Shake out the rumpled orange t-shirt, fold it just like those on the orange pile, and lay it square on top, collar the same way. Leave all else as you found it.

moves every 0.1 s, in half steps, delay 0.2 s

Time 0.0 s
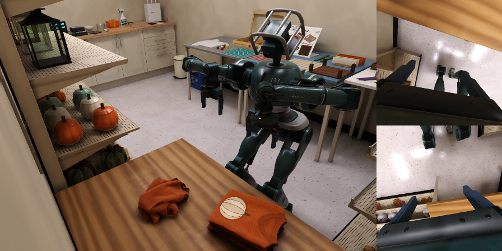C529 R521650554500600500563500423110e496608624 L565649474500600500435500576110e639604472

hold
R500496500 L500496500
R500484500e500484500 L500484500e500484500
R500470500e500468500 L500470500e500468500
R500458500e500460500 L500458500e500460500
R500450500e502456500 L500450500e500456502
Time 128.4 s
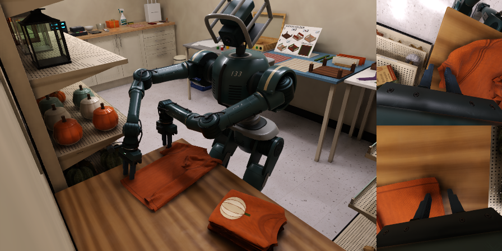C529 R422686474481597482430500571039e439603552 L461686529493600494570500429027e514628476

R498504500 L500506500
R500506498500500500493 L500506498500500500497
R502506496 L500506496
R502506496500500500490 L502506496500500500494
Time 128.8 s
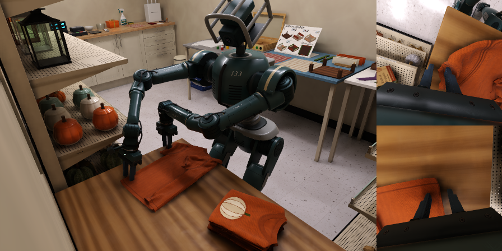C529 R422687473481596482430500571036e439603552 L462687529493600494570500429027e514629476

R502506496 L502504496
R502506498502500500494 L502504496500498500497
R504506496 L502506496
R504506496500500500494 L502506496502500500496
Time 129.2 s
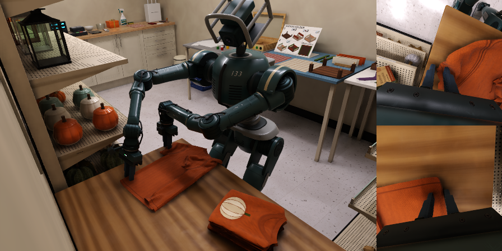C529 R423687473481596481430500571021e439603551 L462687529494600493570500429018e514629475

R504506494 L502506494
R504506494502500500493 L504504494500500500493
R509508493502500500493 L507506493500500500493
R506506495 L505506492
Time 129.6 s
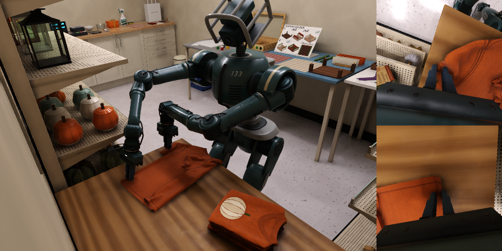C529 R423687472481596481430500571010e440603550 L463687528493600494570500429009e515629474

R504508498500500498495 L502504494500500498495
hold
L500506498
hold
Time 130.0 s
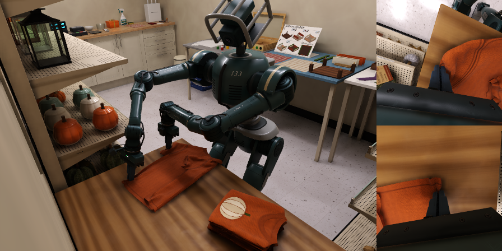C529 R424687471482597482430500571002e440604549 L464687527494600494570500429001e515629473

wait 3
R502498500 L502486496
R502490498 L504468494
R502484496 L509458493
R504482494 L513458489
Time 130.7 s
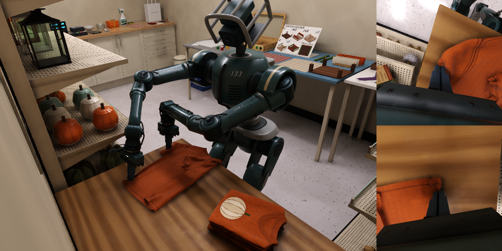C529 R425686470482597482430500571002e440603549 L464683526494600494570500429001e515628472

R507482493 L517458483
R509484491 L520460482
R511484489 L522464478
R513486489 L526466474
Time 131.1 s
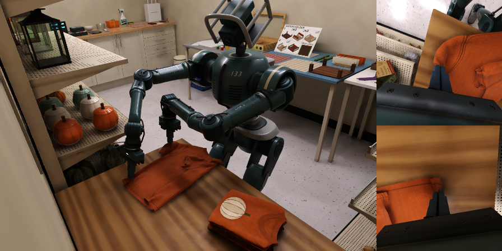C529 R426682469482597482430500571002e440601548 L468675523494600494570500429001e515625466

R513488487502500502500 L531470470502500502500
R513488485504500504500 L533472469504500504500
R513490485507500507500 L535476467507500507500
R515492483509500509500 L535480465509500509500
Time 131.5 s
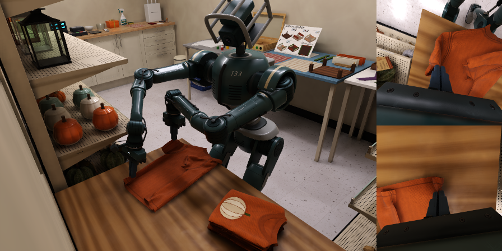C529 R429679466480597483430498571002e441599545 L474668517492600496570503429001e519623457

R517492483509500509500 L537484463511500511500
R517494483507500509500 L539486461511500511500
R516496481507500509500 L539490461509500509500
R518498481509500509500 L539496461509500509500
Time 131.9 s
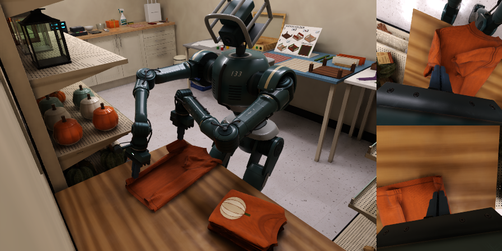C529 R433677462474596489430489571002e445598538 L483663509483599503570514430001e529625444

R518500481509500509500 L539500461511500509500
R517502483509500509500 L539504461511500511500
R517504483509500509500 L537508463511500511500
R515504483507500509500 L535512465511500509500
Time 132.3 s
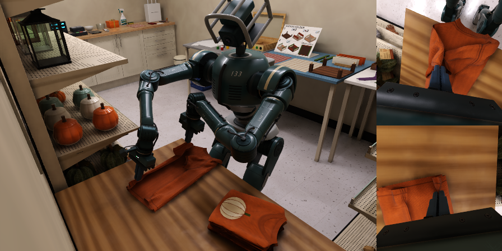C529 R437677458467594497431478569002e451598530 L493663499475596512568527431001e543628432

R515506485507500509500 L535516465511500509500
R515508485509500509500 L533518467511500511500
R513510487509500509500 L531520470509500511500
R511510489509500509500 L528524474509500511500
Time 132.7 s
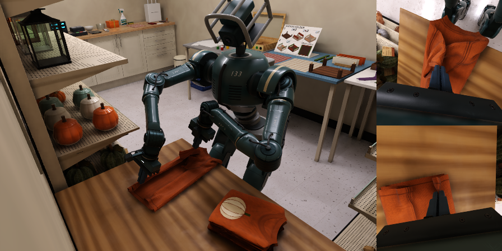C529 R440678455462592502433471568002e457600523 L499666493468593519566536434001e562631424

R511510489509500509500 L524528478511500511500
R511512491507500509500 L520530480511500509500
R507514493507500509500 L517532483511500511500
R504514494509500509500 L513532487511500511500
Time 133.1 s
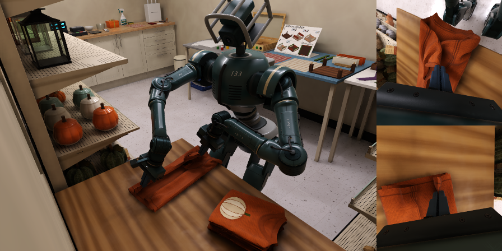C529 R443681452455589509435461566002e464604518 L505673487460588527562548438001e580633421

R504514494509500509500 L509534491511500511500
R502512496507500509500 L506534495509500511500
R500508500 L504520498505500506500
R500502500502500502500
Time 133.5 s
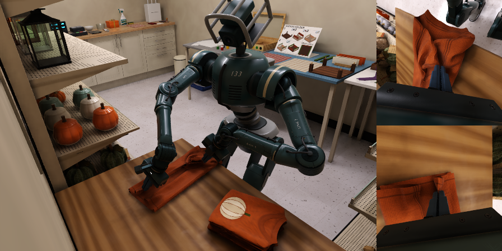C529 R443684451450585514438453563002e471608513 L508680485454582534558557441001e593634422

hold
hold
hold
hold
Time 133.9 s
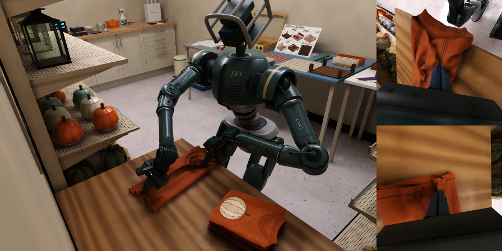C529 R443684451450585514438453563002e472609513 L508680485453582534558557441001e594634422

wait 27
L502500500
L506500500
L510502501502500500500
L512502501
L514502501
L514500503500502500500
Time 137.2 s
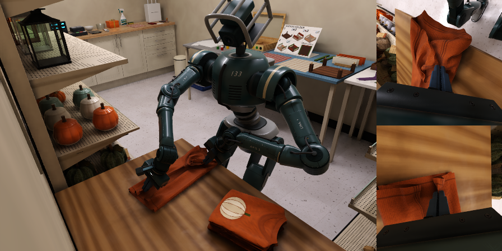C529 R443684451450585515438453563002e472609513 L509681485453581535558558442001e596634422

L512500503
L508502501
L504502500
L502500500
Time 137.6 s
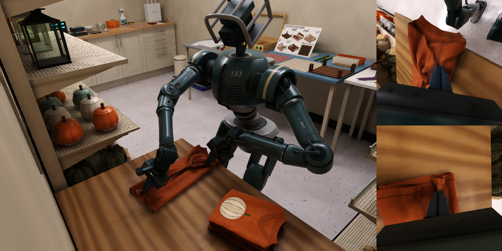C529 R443684451450585515438453563002e472609513 L512681486454581535557558441001e598633422

hold
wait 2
L494500501
L488500503500498500500
L488500501
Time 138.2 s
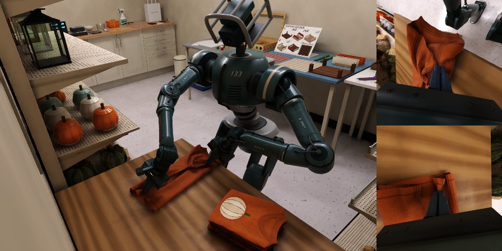C529 R443684451450585515438453563002e472609513 L512681486454581535557558441001e597633422

R500500500500500498520 L490500501500500500518
R500498500
R500494500 L498498500
R500494500 L500496500
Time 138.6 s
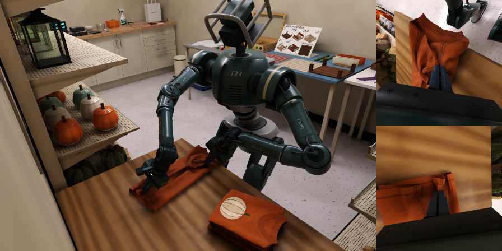C529 R443684451450586515438453563014e472609513 L510681486454582535557557442015e595634422

R500494500 L500494500
R504494496496500498500 L502494496
R507492493492500495500 L507492493
R509490491491500491500 L511488489
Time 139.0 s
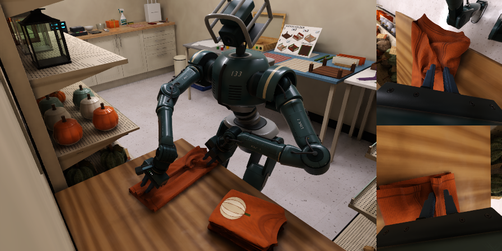C529 R444683451450586514438454563022e471608513 L510680486454582535558557442019e595633422

R513486487489500487500 L515484485
R517478483485500485500 L518478481
R515474485485500487500 L518474481500500498500
R509480493491496489500 L511480487498498496500
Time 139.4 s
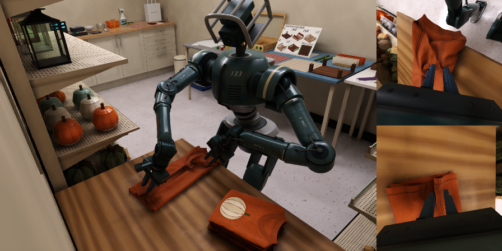C529 R447679448459591505434466567022e467604516 L513676483453581535557558442019e600629421

R502488498497494494503 L503488490497494492503
R498492502499490494500 L499490492493490487500
R498490504497486492500 L499488492491488483500
R498486506497486490500 L499486490492486479500
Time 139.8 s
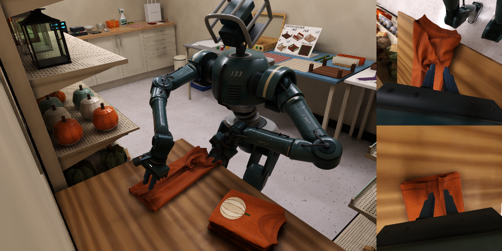C529 R448676447464593500429473565025e463601519 L514672480457585530563552443022e599627420

R497484508497484490504 L497484488490486479500
R495484508495482490500 L497484486490486479500
R493482511495482490500 L499484488490484477503
R491484515497482490500 L499488488492484479500
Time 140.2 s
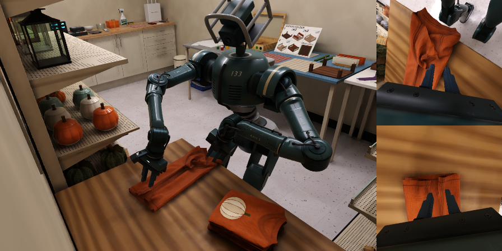C529 R447672449472596492420481556029e456598524 L514669477469593520576537447022e588626418

R488484519499480490503 L499490488492482481500
R486482525501476492500 L497490488493478483500
R483482531503474492500 L497492488497478488500
R481480535503474492500 L497492488497478490500
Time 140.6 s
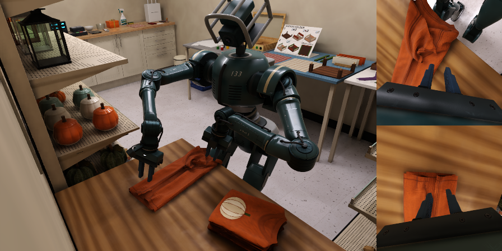C529 R445669452480597488412487545032e450596532 L514667475479597511587524456025e578625418

R481480535500474494504 L497494488497476488500
R479480538500472494500 L497494488497476488500
R479480538503472492500 L497494488497476488500
R477480538503472492500 L497494488497476488500
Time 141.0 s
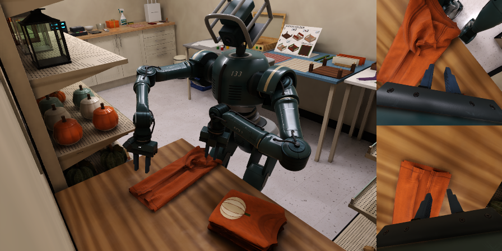C529 R441665460488598486404492526036e443594542 L513665472487599506595514472025e573624419

R479482538503472492503 L497494488497478490500
R479482536500474494500 L499494488497478490500
R481484533500478494500 L499496490497480490500
R486488525502482496500 L499496494497486492500e486490499
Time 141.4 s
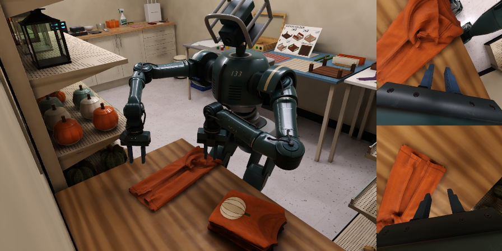C529 R436660468497599485400497504039e439593552 L512664470495600502599505489025e569623419

R491492517502488496500 L499498494499490494500
R495494508500494498500 Le496488498
L500500500500498500500
R500500500
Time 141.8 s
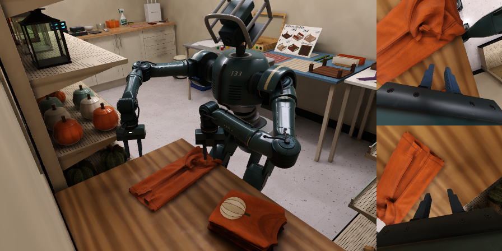C529 R433658473501599486400500492039e438593555 L512663468500600501600500500025e567621419

hold
hold
L493504509
L486510521
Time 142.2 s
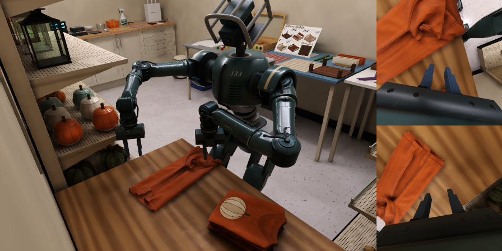C529 R433658473501599486400500492039e438593555 L512663468500600500600500500025e567621419

L477516532
L470522542
L466524549
L463526553
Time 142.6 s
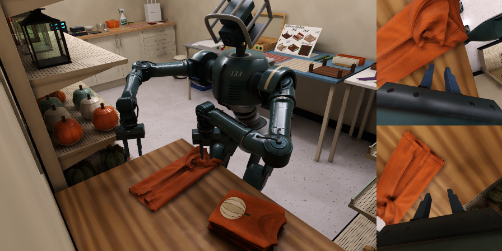C529 R433658473501599486400500492039e438593555 L506667476500600500600500500025e559624422

L464526551
L468522546
L475516536
L484512525
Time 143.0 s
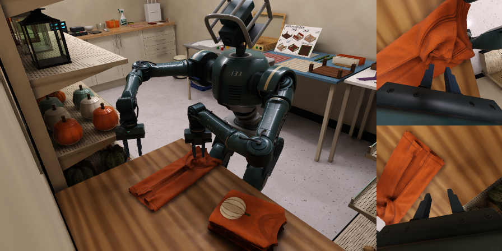C529 R433658473501599486400500492039e438593555 L499672487500600500600500500025e547628429

L493506511
L498502504
hold
L500500500500502500500
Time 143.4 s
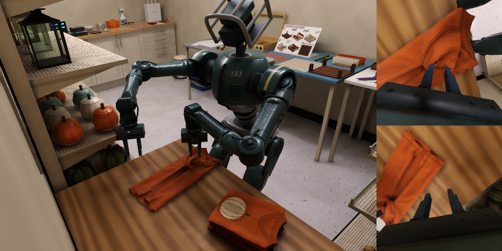C529 R433658473501599486400500492039e438593555 L497673489500600500600500500025e544629432

hold
hold
L498502500500500500497
L494508500
L490514499
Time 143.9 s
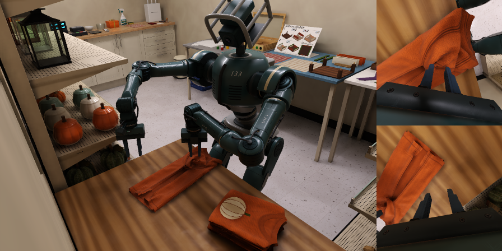C529 R433658473501599486400500492039e438593555 L497674489500600500600500499022e544629432

L490518499500498502500
L492520499
L494522500
L496524500
